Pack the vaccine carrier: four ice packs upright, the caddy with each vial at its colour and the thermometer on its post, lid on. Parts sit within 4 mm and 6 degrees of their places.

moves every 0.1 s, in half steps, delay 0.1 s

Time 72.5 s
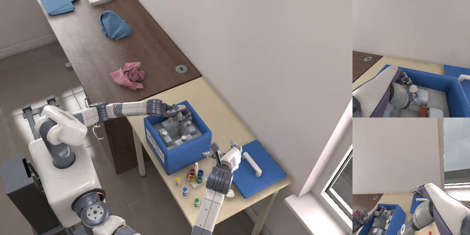C551 R540771434463558573591505541096t515488623i521606624m504606625r487607622l472604602e504791327 L515847526550582473452500412008t515469624i515437625m507455563r489457556l478458551e405840538

R479476516521502534500e498500497
R478472517521504542500
R476466518523504548500
R474462519527502555500e500502500
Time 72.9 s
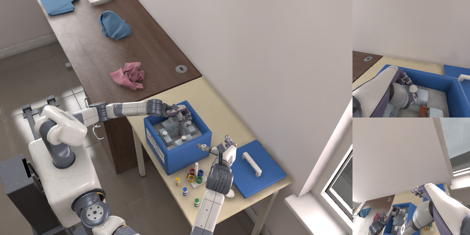C551 R535765437453535581588523541096t515488623i521606624m504606625r487607622l472604602e503790327 L515847526550582473452500412008t515469624i515437625m507455563r489457556l478458551e405840538

R475456516529502561500e499498498 Le500498500
R476452515529502568500e498500497
R478448511529500576500e499504498
R484444509528498584500e501504502
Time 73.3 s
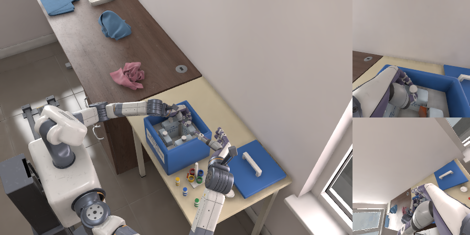C551 R529754441447495585572551548096t515488623i521606624m504606625r487607622l472604602e503790327 L515847526550582473452500412008t515469624i515437625m507455563r489457556l478458551e405840538

R489444506526496588500e500502503
R494444502525494594500e501502502
R500446500525492599500e498502501
R508448497522488606500
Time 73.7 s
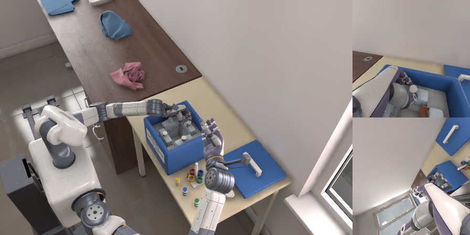C551 R528740442463449578529574561096t515488623i521606624m504606625r487607622l472604602e504791327 L515847526550582473452500412008t514469624i515437625m507455563r489457556l478458551e405840538

R514454495520484610500
R520456493519482616500
R525464494519478618500
R530472493518472624500
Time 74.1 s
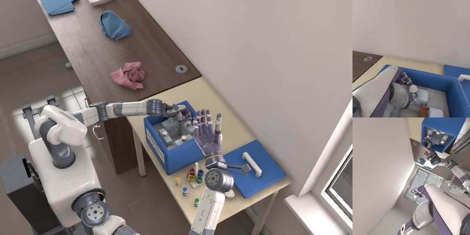C551 R534729440514426566456555571096t515488623i521606624m504606625r487607622l472604602e504791328 L515847526550582473452500412008t515469624i515437625m507455563r489457556l478458551e405840538

R531480494518468624500
R531486494518464624500
R531494494518460627500
R530500497519456628500
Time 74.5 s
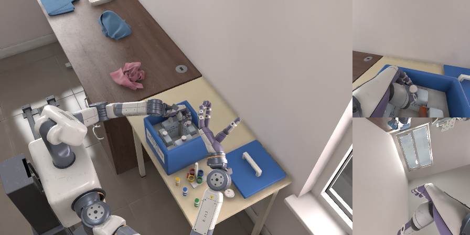C551 R541727439552446566420497560096t515488623i521606624m504606625r487607622l472604602e504792328 L515847526550582473452500412008t515469624i515437625m507455563r489457556l478458551e405840538

R530504500521456627500
R528506501522454629500
R528506501522454629500
R530506500525456629500
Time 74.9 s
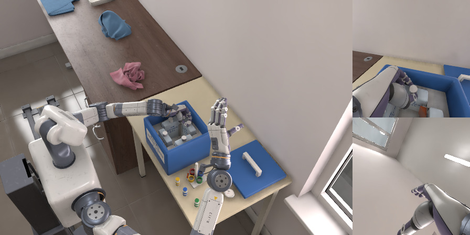C551 R547729439558489580444422530096t515488623i521606624m504606625r487607622l472604602e504793328 L515847526550582473452500412008t515469624i515437625m507455563r489457556l478458551e405840538

R534508502528460634500
R534512505527466632500
R529516506521476622500
R522518503514484605500
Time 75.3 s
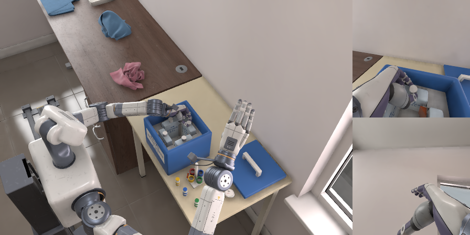C551 R553733441527518595536407507096t515488623i521606624m504606625r487607622l472604602e506794331 L515847526550582473453500412008t514469624i515437625m507455563r489457556l478458551e405840538

R516522501505490586500e509510516 Lt505470487i506530486
R510528500499494571500e510508520
R503534498490496560500e510512520
R499542496486498551500e509512518
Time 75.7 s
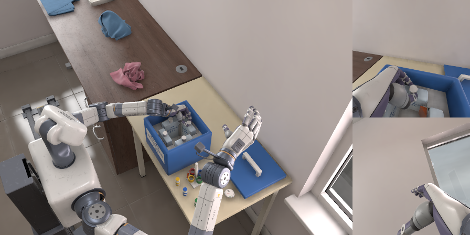C551 R554738441511526596576436509096t515488623i521606624m504606625r487607622l472604602e507796334 L515847526550582473452500412008t515469624i515437625m507455563r489457556l478458551e404840538

R494550492481498544500e506512511
R491556492477496540500e504510509
R488560491475492534500e504514512
R484562489474490529500e503516510
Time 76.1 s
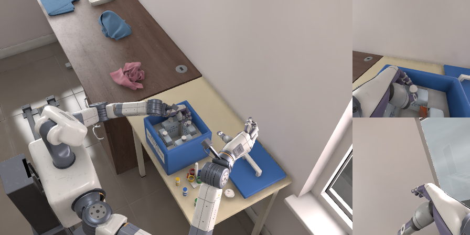C551 R552749439498540592592464518096t515488623i521606624m504606625r487607622l472604602e509799337 L515847526550582473453500412008t515468624i515436625m507455563r489457556l478458551e405840538

R480562487474490525500e501514504
R478560487473488520500e502512506
R476554485476486518500e501512504
R479548486478486514500e500510503
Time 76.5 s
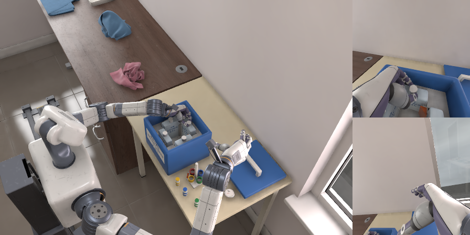C551 R547763436481555581594486532096t515488623i521606624m504606625r487607622l472604602e509802338 L515847526550582473453500412008t515468624i515436625m507455563r489457556l478458551e405840538

R481542484481488512500e500510503
R482536486483490510500e501510504
R484528489486492508500
R490520493489492506500
